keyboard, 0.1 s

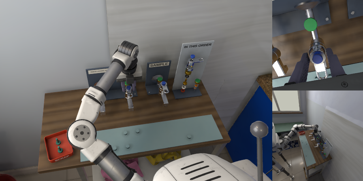R -12 799 689, 1 100 1, 98 -1 18, 36. Base. Camera 924, 2 76 64, 100 -3 0

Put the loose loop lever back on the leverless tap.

> z9
